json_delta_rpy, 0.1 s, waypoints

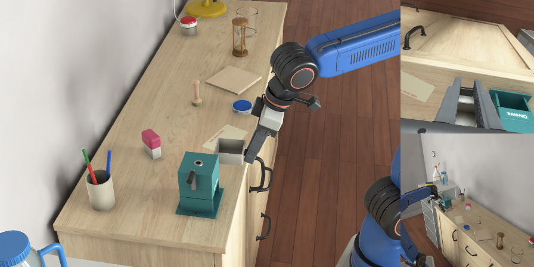R 592 220 71, 33 11 -94, -34 94 -1, 23. Camera 70 1248 954, 45 -68 -58, -85 -52 -4

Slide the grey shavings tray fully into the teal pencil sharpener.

{"arm": {"position": {"x": -11.5, "y": 13.5, "z": -6.4}, "rotation": {"roll": 0.2, "pitch": 0.6, "yaw": -1.7}, "grip": 0.10}}
